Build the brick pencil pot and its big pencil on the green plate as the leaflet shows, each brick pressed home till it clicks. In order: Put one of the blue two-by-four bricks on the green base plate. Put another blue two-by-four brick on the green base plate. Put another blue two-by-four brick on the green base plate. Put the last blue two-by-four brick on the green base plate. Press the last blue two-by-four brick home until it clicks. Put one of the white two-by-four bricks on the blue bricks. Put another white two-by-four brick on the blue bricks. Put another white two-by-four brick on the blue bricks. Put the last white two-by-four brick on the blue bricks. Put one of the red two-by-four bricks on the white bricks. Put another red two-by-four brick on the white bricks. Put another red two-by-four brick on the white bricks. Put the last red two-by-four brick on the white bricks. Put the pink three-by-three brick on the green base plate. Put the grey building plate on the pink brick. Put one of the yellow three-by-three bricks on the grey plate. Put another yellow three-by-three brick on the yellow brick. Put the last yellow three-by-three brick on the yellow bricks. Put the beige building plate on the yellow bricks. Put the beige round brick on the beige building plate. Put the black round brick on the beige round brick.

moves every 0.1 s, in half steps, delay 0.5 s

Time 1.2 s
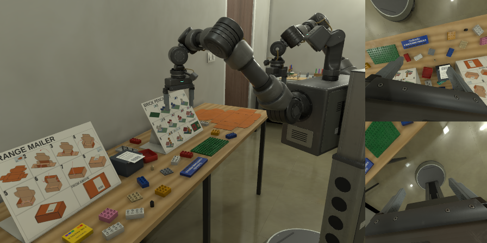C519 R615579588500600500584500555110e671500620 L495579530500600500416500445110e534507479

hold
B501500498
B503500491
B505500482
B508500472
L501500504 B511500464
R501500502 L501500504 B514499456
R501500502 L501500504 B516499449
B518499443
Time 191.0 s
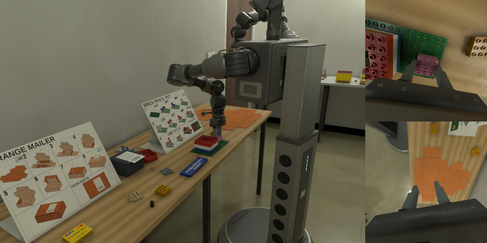C519 R587561693500600500404500528040e646478709 L547652615500600500554500584046e492558610

L500524500
L500528500
L500530500
hold
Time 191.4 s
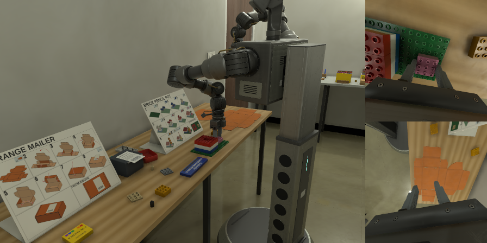C519 R587561693500600500404500528040e646478709 L547653616500600500554500584046e492559609

L500526498
L500516498
L500504498
L500502498
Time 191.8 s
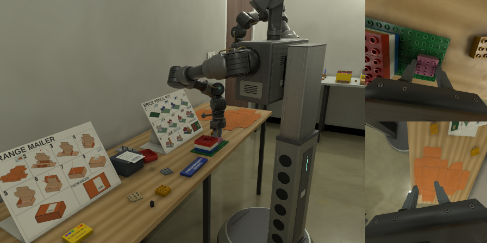C519 R587561692500600500404500528040e646478709 L547654616499600500554500584046e492560609

hold
hold
hold
L500502500
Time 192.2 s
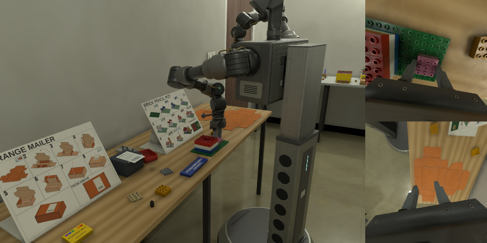C519 R587561693500600500404500528040e646479709 L547654616499600500554500584046e492560609

L500502500499500498510
L500502500499500498509
hold
L500500500500500500500
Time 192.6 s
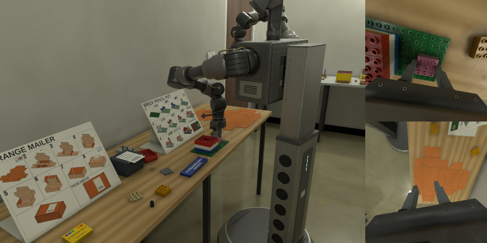C519 R587561693500600500404500528040e646478709 L547654615499600500554500584046e492560609

L500486500
L500464500
L493440496500504500500
L476424490500508500500e476424496
L450428479500510500500
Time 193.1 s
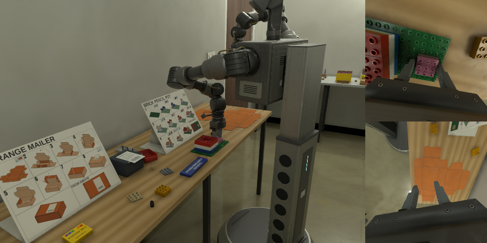C519 R587561693500600500404500528040e646478709 L547654615500600500554500584055e492560609

L420450465500510500500
L401474452500512500500
L394488446500512500500
L395492443500512500500
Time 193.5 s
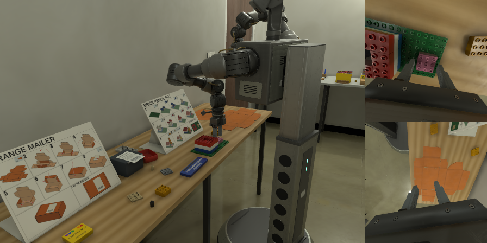C519 R587561693500600500404500528040e646478709 L546645615500600500555500583055e490550609

L398494439498512500500
L404496432498512500500e450482355
L407498427500512500500e461480352
L413500420500510500500
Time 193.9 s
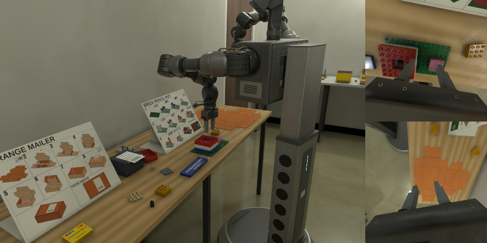C519 R587561693500600500404500528040e646479709 L527636606500600500563500578055e474542591

L419504413500512500500
L426504407500512502500
L437508399500512502500
L446508396500512500500
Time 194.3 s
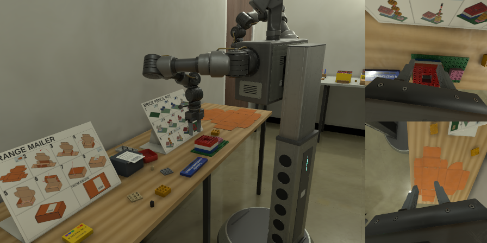C519 R587561693500600500404500528040e646478709 L509635595501600500568500573055e463538561

L451510393500512500500
L458514390500512500500e547500363
L464516390500512502500e556506368
L470520391500512502500
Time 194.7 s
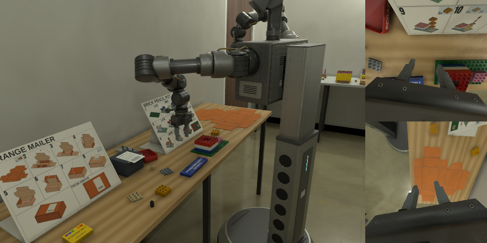C519 R586561693500600500404500528040e646479709 L492636575500600500574500567055e462538530

L473524394500512502500
L477528412500510500500
L485530438500508500500
L490526465
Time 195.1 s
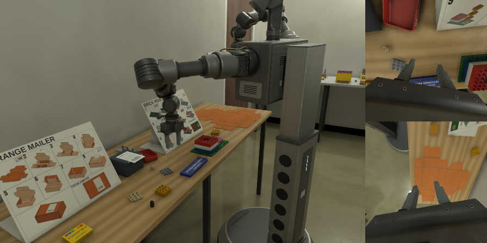C519 R586561692500600500404500528040e646478709 L483639553501600500580499561055e472539501

hold
hold
hold
hold
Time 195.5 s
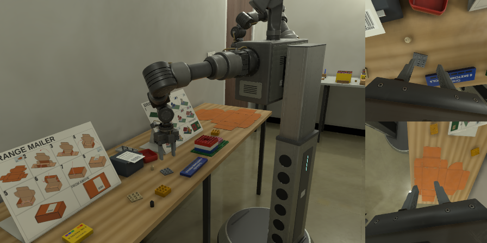C519 R587561692500600500404500528040e646478709 L478643536500600500583500555055e482540484

L502514500
L502530500
L502540499
L502540500
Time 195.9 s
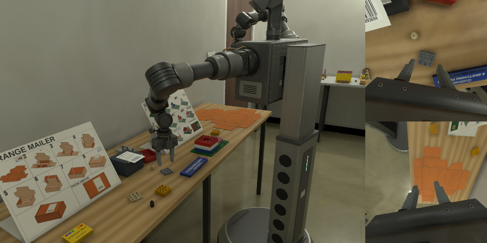C519 R587561693500600500404500528040e646478709 L477646533500600500584500554055e483540484

L502538499
L500530500
L500518500
hold
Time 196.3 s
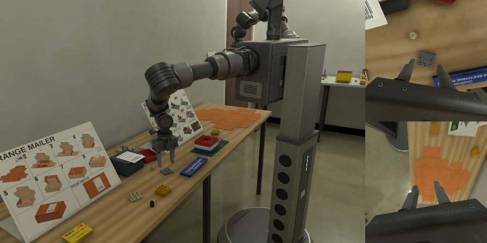C519 R587561692500600500404500528040e646478709 L478650533500600500584500554055e481541486

L500500500
hold
hold
L500500500500500500460
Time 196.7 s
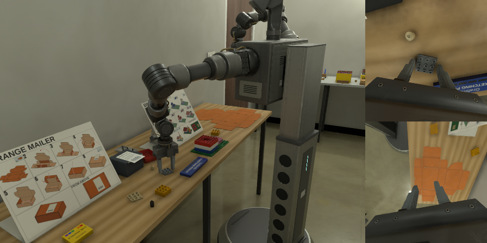C519 R587561693500600500404500528040e646478709 L478657533500600500584500554055e479543489

L500500500500500500460
L500500500500500500460
hold
L500498500500500500490
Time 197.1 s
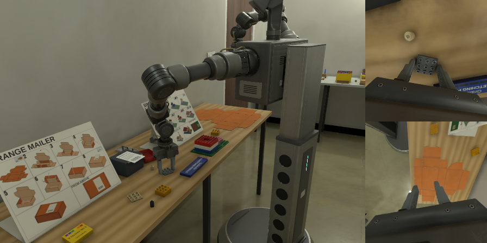C519 R587561693500600500404500528040e646478709 L478657533500600500584500554055e479543489

L500498500500500500490
L500486500500500500490
L500464500
L505444520500498500500
L514438551500494500500
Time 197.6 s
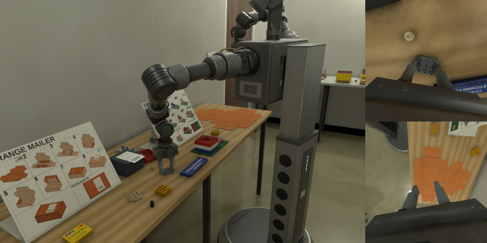C519 R587561693500600500404500528040e646478709 L478657533500600500584500554047e479543489

L520446583500490500500
L525460605498490500500
L531472615498488500500
L535478616500488500500
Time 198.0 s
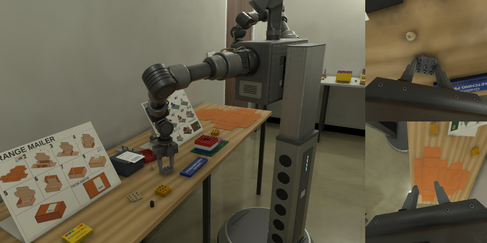C519 R586561692500600500404500528040e646478709 L478651534500600500584500555047e481541486

L540480611500488500500
L547482607500488500500
L556484607500488500500
L562488604500488498500e481500650
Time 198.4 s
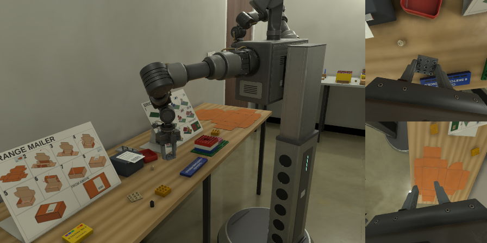C519 R587561693500600500404500528040e646478709 L483642553500600500580500561047e471542502

L570490598500488498500
L576490589500488500500
L587492582500488500500e518492659
L592494577500488500500e533484665
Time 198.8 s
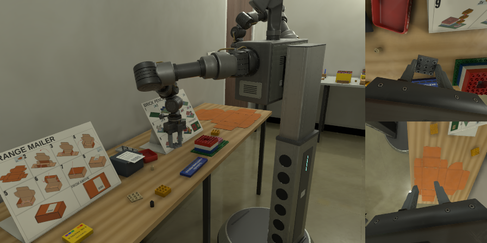C519 R587561692500600500404500528040e646478709 L492638575500600500574500567047e463543529

L598496570500488500500e545490658
L604498563500488500500e559504649
L607502558500488498500e572508640
L608508554500488498500e587496637
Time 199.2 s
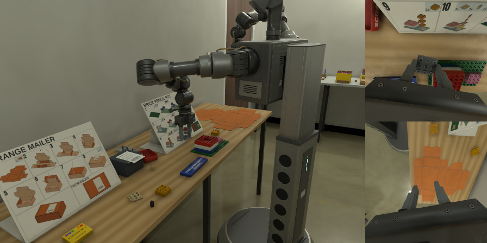C519 R587561693500600500404500528040e646478709 L505637592500600500569500572047e463543561

L600518546500488500500e589502621
L591532541500488500500e587526596
L565546527500490500500e561554554
L531548514502492500500e532554520
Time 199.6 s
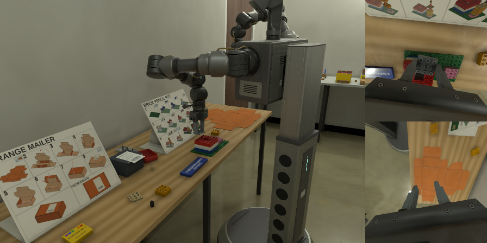C519 R587561693500600500404500528040e646479709 L525636606500600500563500577047e475542592

L508540502e508540500
L498524500e499520496
hold
hold
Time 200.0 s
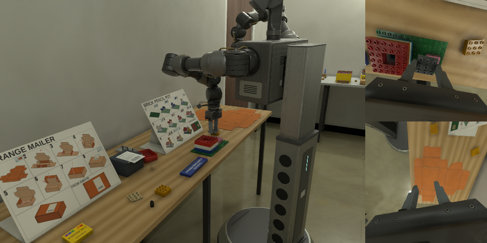C519 R587561693500600500404500528040e646478709 L545641615500600499557501582047e491547612

hold
hold
hold
L499506498500498500500
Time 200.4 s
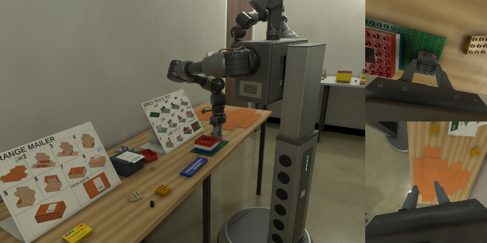C519 R586561692500600500404500528040e646478709 L547648616500600500554500584047e493552612

L499510498
L500512498500498500500
L500510500
L500508500
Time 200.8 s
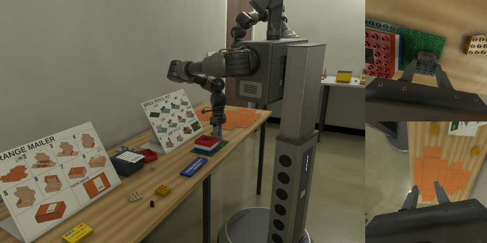C519 R587561693500600500404500528040e646478709 L547648616500600500554500584047e493552612

L500508500
hold
hold
hold
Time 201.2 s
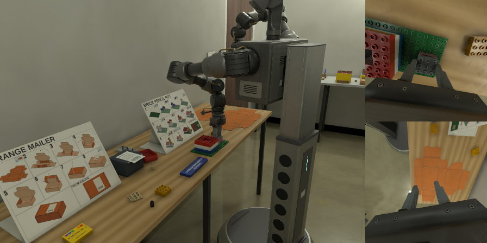C519 R587561693500600500404500528040e646478709 L547649615500600500553500585047e492554611

L500514498
L500522498
L500528498
L500530498
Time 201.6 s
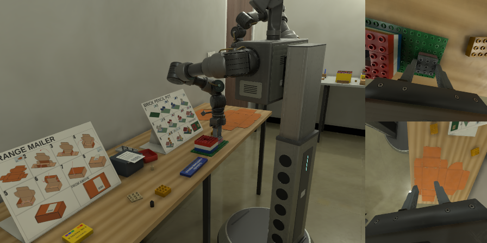C519 R587561693500600500404500528040e646478709 L547650616500600500554500584047e492554611

L500528498
L500526498
L500516498
L500504498
L500502498
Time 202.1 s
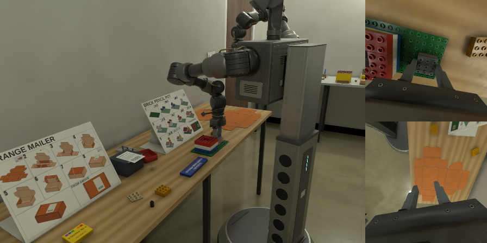C519 R587561692500600500404500528040e646478709 L547651616499600501554500584047e492555611

hold
hold
hold
hold
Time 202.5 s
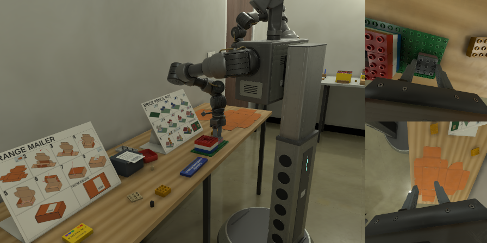C519 R587561693500600500404500528040e646479709 L547651615499600500554500584047e493555611

hold
hold
R489516487500500500516 L500502500499500498510
R476536473 L500498500499500498509
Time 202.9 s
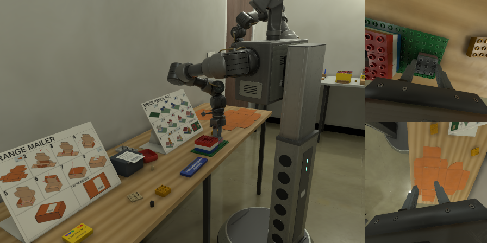C519 R587561693500600500404500528040e646478709 L547651615499600500553500585047e493555611

R464560462 L500476500
R456576454500502500500 L498448500
R455588449 L498418500
R454592447500502500500e401544500 L492404492e492406506
R455592448500502500500e401548493 L463424468
R454592447e400556489 L432452442500502500500
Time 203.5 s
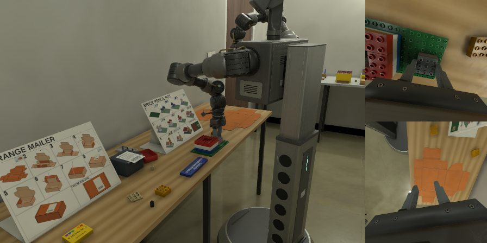C519 R584565689500600500404500528048e639481710 L547650615500600500553500585053e492554611

R452594447500502502500e404564488 L412478424
R449592448 L407490419
R455590451500502500500 L413498420e423490373
R460588455500502500500 L421500422498502501500e448446396
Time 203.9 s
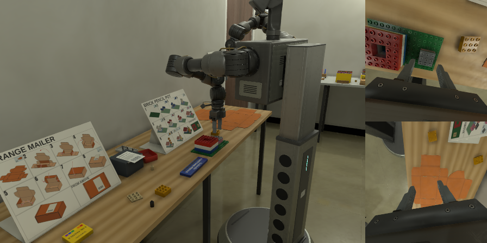C519 R574583680500600500404500529056e619490710 L546634614500600500554500584056e489538610

R462586455 L424500423e471400420
R462586455500502502500 L424500423e475416409
R460588455 L424500419500500500500e461472352
R456592454 L426506409e456526297
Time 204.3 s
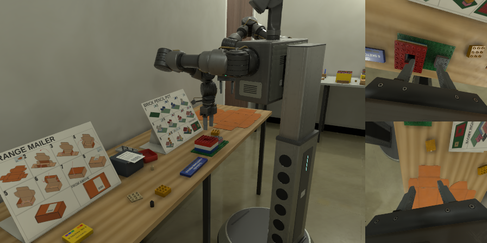C519 R564604668501600500405501530056e599503706 L526630598501600500554499584056e472534587

R456594454502502500500 L426508401e474550269
R463592458 L431510396500502500500e504560272
R478580472500502502500 L440510396e533558279
R492564490 L446508396
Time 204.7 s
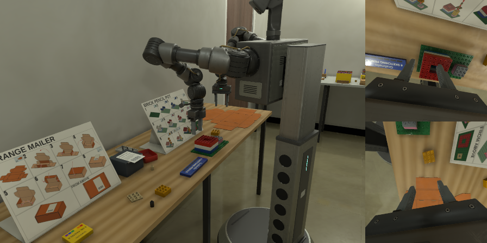C519 R557620660500600500405500532056e585519700 L513630584500600500555500584056e465521566

R500540500 L450508395
R501520502 L454512389
L457514386
Re500500502 L463514385500502502500e602522375
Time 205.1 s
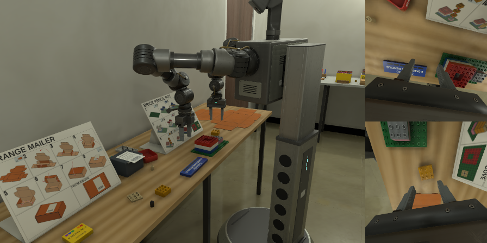C519 R548639651501600500405501533056e576535691 L498631564501600500556499583056e465532519

L469516385e596506396
L474516384e591494416
L474518382e590500428
R500498500 L476520385
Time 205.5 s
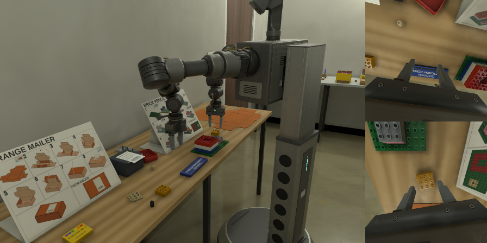C519 R548646651500600500406500533056e576539691 L487634540501600500556499583056e482539485

L479524387500502500500
L484528393
L487530412e541500477
L491532438e524506487
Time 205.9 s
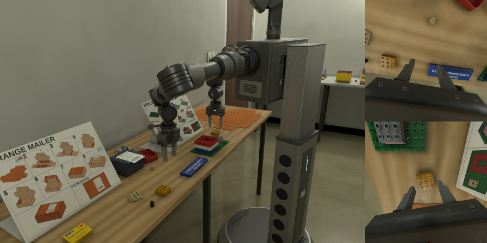C519 R548646651500600500406500533056e576540691 L481637516500600500556500583056e501540466

L494524466e509508496
hold
hold
hold
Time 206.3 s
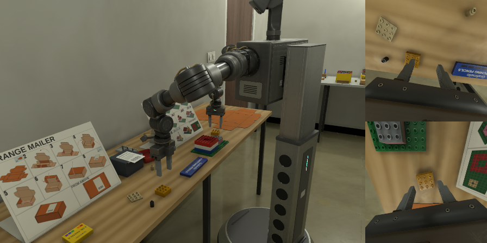C519 R548646650500600500406500533056e576539691 L477642497501600500557499582056e513539459

hold
hold
R500502500
R502520500
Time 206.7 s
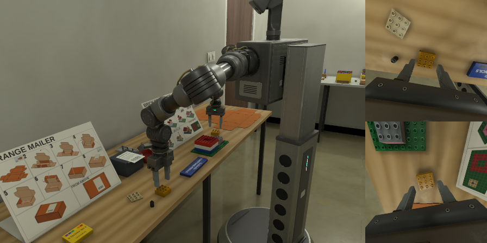C519 R548646650500600500406500533056e576539691 L476646490501600500557499582056e514540459

R502538499
R502546499
R500540500 L500500500
R500526500
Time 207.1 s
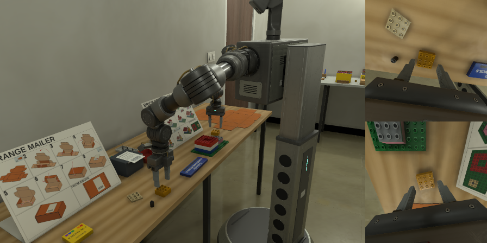C519 R548646651500600500406500533056e576539691 L476646490500600500557500582056e514540459

hold
hold
hold
R502500500500500500460
